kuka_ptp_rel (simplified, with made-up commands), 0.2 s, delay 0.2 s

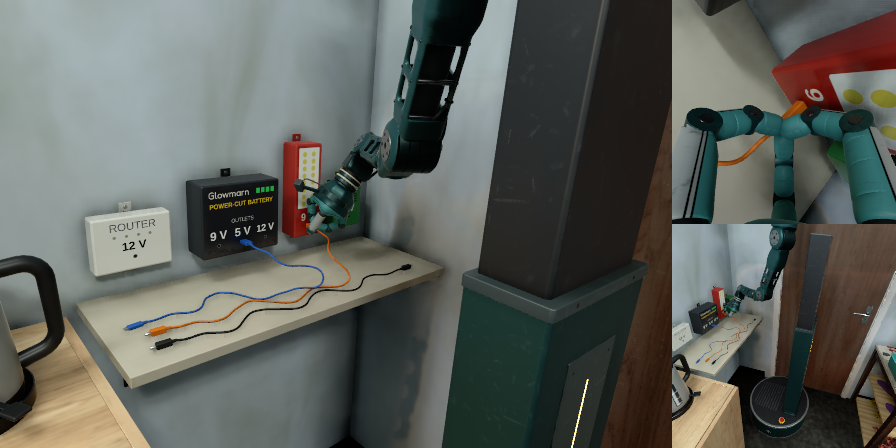R joints 28 17 71 37 -94 19, 537 -114 87, 62 3 -79, 43 -85 30, 0, tips 0 -9 137, 4 3 134, -9 5 137. Torso joints 837. Base. Camera -363 542 433, 75 -60 -29, -62 -79 5

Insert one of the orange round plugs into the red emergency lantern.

PTP_REL {A1 -0.17, A2 0.49, A3 -0.78, A4 -0.02, A5 0.29, A6 -0.01}
GRIP(11.8)
SET_base({forward -0.3, left 0.0, turn_left -0.03})
